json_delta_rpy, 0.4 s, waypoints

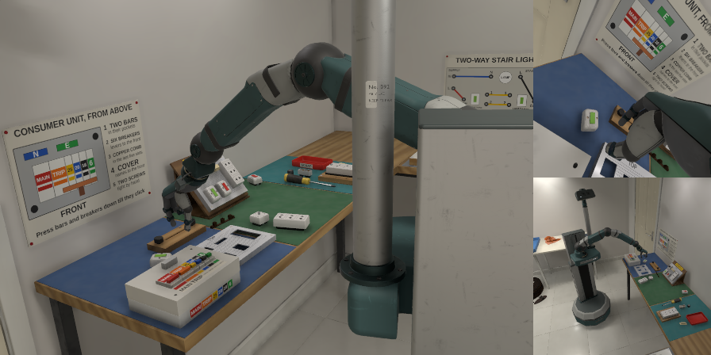R 344 679 110, 1 -1 -100, 39 92 0, 22, tips 15 21 125, 16 73 125, 6 44 74. Base. Camera -682 122 586, 91 28 -31, 28 -96 -6

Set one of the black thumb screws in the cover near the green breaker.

{"arm": {"position": {"x": -0.2, "y": 0.4, "z": -0.3}, "rotation": {"roll": -0.1, "pitch": -0.1, "yaw": 0.2}, "thumb": {"thumb_x": 0.1, "thumb_y": -0.6, "thumb_z": 0.1}, "index": {"index_x": 0.0, "index_y": 0.1, "index_z": 0.0}, "middle": {"middle_x": 0.0, "middle_y": 0.0, "middle_z": 0.2}}, "base": {"forward": 35.9, "left": 0.3, "turn_left": 0.9}}
